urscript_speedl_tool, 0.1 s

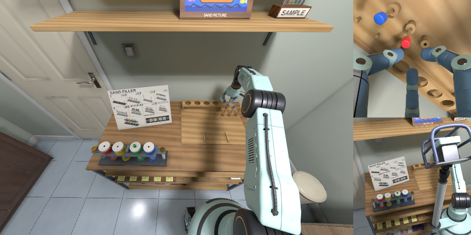R 382 599 652, 2 100 9, -96 4 -27, 28, tips 0 -22 147, 19 11 146, -19 11 147. Base. Head 0 50. Camera 768, 0 77 64, 100 0 0

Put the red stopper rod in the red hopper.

speedl(in_tool([-0.004, -0.029, 0.058, 0.00, 0.00, 0.00]), a=5)
rq_move(205)
set_thumb([0.000, 0.000, 0.000])
set_index([0.000, 0.000, 0.000])
set_middle([0.000, 0.000, 0.000])
set_base([0.000, 0.000, 0.00])
set_head([0.00, 0.00])
